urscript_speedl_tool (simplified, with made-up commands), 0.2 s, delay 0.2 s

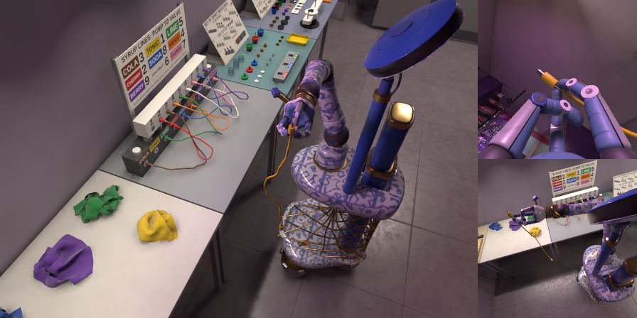R 129 622 659, -31 -23 -92, -8 97 -22, 16, tips 0 28 100, 10 4 147, -9 4 147. Base. Camera 2169, -1 74 67, 100 1 0

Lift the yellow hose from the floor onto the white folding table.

speedl(in_tool([0.000, 0.000, 0.000, 0.00, 0.00, 0.00]), a=5)
rq_move(252)
set_thumb([0.000, 0.000, 0.000])
set_index([0.000, 0.000, 0.000])
set_middle([0.000, 0.000, 0.000])
set_base([0.000, 0.000, 0.00])
